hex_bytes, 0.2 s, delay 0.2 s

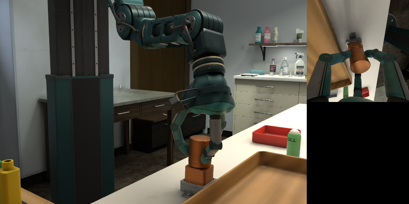R 97 187 606, -6 97 22, -23 -23 95, 40, tips 0 -27 151, 25 14 152, -25 15 152. Base. Camera 274, 0 15 99, 100 -1 0

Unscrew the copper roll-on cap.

7FC7FF8048038097F6B348007E97FF8168167F77EB8157F8800800800
